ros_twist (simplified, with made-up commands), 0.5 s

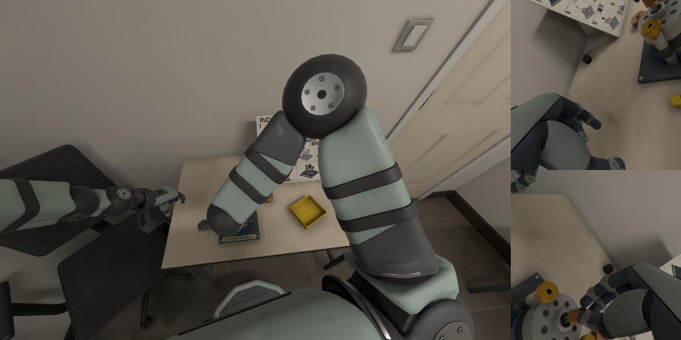R 395 -28 140, 4 -3 -100, 99 -10 4, 1, tips 12 33 104, 20 47 105, 5 46 105, -8 33 55. L 461 165 111, 0 1 -100, -67 74 1, 26, tips 13 -13 104, 13 -66 105, 5 -36 62, -8 -34 55. Base. Head -16 51. Camera 123 -20 648, 61 -18 -77, -28 -96 0

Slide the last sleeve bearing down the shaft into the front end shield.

right_twist: {linear: {x: 0.000, y: 0.000, z: -0.008}, angular: {x: 0.00, y: 0.00, z: 0.00}}
right_gripper: {position: 0.009}
right_thumb: {thumb_x: 0.001, thumb_y: -0.003, thumb_z: 0.001}
right_index: {index_x: 0.000, index_y: 0.000, index_z: 0.000}
right_middle: {middle_x: 0.000, middle_y: 0.005, middle_z: 0.003}
right_ring: {ring_x: 0.000, ring_y: 0.000, ring_z: 0.000}
left_twist: {linear: {x: 0.000, y: 0.000, z: 0.000}, angular: {x: 0.00, y: 0.00, z: 0.00}}
left_gripper: {position: 0.026}
left_thumb: {thumb_x: 0.000, thumb_y: 0.000, thumb_z: 0.000}
left_index: {index_x: 0.000, index_y: 0.000, index_z: 0.000}
left_middle: {middle_x: 0.000, middle_y: 0.000, middle_z: 0.000}
left_ring: {ring_x: 0.000, ring_y: 0.000, ring_z: 0.000}
cmd_vel: {linear: {x: 0.000, y: 0.000}, angular: {z: 0.000}}
head: {pan: 0.00, tilt: 0.00}
